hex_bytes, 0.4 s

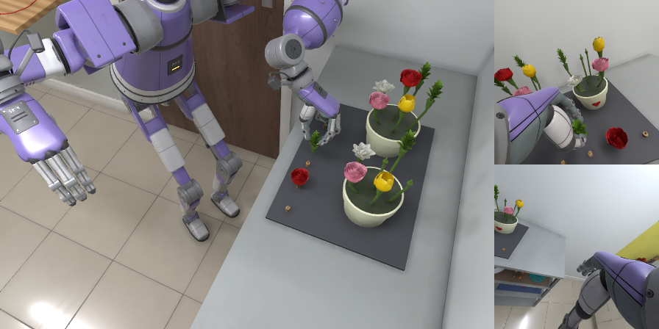R -318 470 352, 0 100 0, 65 0 -76, 96, tips 15 -12 123, 21 106 124, 4 106 125, -13 107 122. L 135 680 578, -8 97 -23, -95 0 32, 20, tips 15 -27 124, 24 -61 125, 6 -62 125, -10 -42 56. Base. Camera 1666, -4 80 59, 100 5 0

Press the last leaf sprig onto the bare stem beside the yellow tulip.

800800800800800800000800800800800800800800800800800800800A2E59B4B1800800800F3980D7E380180080E7FE800800800800800800800800800
